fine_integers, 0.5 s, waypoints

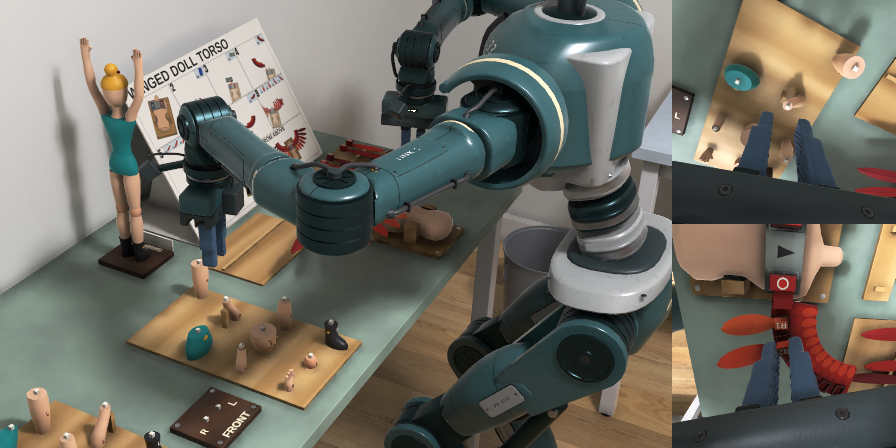R 302 -82 104, 1 -1 -100, 96 29 0, 11. L 396 399 139, 0 0 -100, 21 -98 0, 22. Base. Camera -351 1396 909, 41 -76 -50, -88 -48 1
30228,-8225,10408,18608,25183,-67,1123,39585,39904,13914,31208,3345,39,2176,0,0,0

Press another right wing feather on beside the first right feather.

30145,-8239,9735,18484,25453,-66,523,39527,39908,13953,31249,3368,192,2176,-31,13,0
